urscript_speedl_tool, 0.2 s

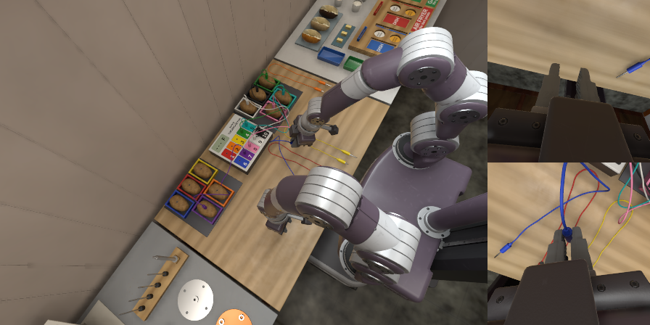R 88 855 427, -23 97 6, -7 -7 100, 11. L 35 900 139, 18 98 -10, 47 0 88, 26. Base. Camera 1017, -11 92 38, 99 12 0

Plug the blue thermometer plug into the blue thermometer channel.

speedl(in_tool([0.233, -0.087, 0.031, 0.01, 0.34, 0.06]), a=5) # right
rq_move(255) # right
speedl(in_tool([0.000, 0.000, 0.000, 0.00, 0.00, 0.00]), a=5) # left
rq_move(186) # left
set_base([0.000, 0.000, 0.00])
